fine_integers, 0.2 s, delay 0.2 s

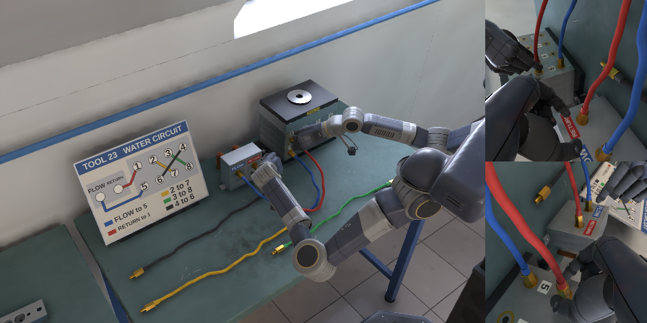R 654 71 117, 76 -9 -64, 2 99 -12, 11, tips 17 29 124, 16 66 125, 7 45 65, -10 42 58, -22 41 53. L 616 276 121, 81 7 -58, 0 99 12, 19, tips 15 -23 124, 15 -70 125, 6 -44 74, -10 -40 66, -22 -39 60. Base. Camera -323 1006 1220, 61 -43 -67, -58 -82 0
65396,7112,11711,-451,22664,-1456,1125,1672,2910,12420,1564,6593,12522,672,4477,6493,-986,4161,5798,-2202,4080,5307,61589,27576,12095,729,21881,1288,1896,1478,-2297,12392,1530,-7032,12537,602,-4352,7407,-1013,-4026,6603,-2153,-3908,5969,0,0,0

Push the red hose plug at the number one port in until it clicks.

64122,7346,11572,-634,21936,-1300,1186,1550,2779,12420,1470,6575,12503,672,4286,7133,-987,4014,6288,-2169,3989,5792,61583,27561,12112,728,21879,1293,1897,1493,-2302,12394,1487,-7056,12529,603,-4329,7397,-1016,-4030,6580,-2128,-3908,5970,-11,4,1
